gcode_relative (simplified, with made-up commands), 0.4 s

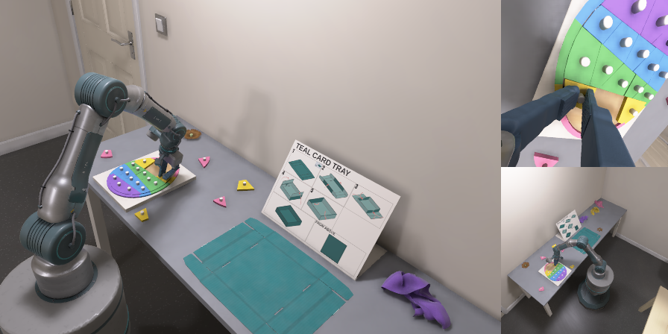R 582 19 793, 6 29 -96, 22 93 30, 11. Base. Camera -512 -773 1768, 76 29 -57, 39 -92 5

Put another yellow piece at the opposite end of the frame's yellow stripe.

G91 G1 X-0.8 Y1.0 Z-1.4 A0.0 B0.0 C0.0 S7.2
